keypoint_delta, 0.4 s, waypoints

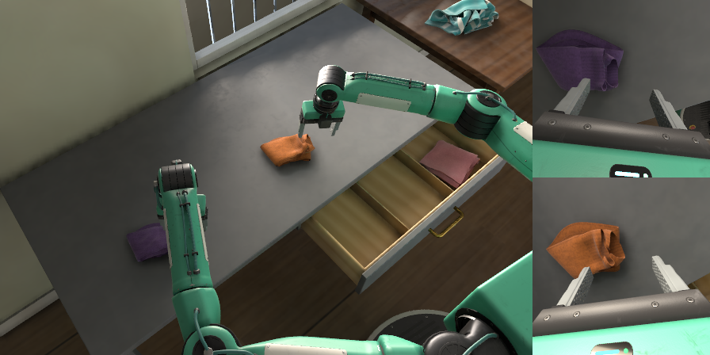R 133 985 835, -9 99 8, 99 8 13, 88. L -225 988 528, -9 100 1, 100 9 2, 88. Base. Camera 1842, -1 83 56, 100 2 0

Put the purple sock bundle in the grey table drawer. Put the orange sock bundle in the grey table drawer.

R471503483495496526495498521 L464502502497501500498499489 B500500500
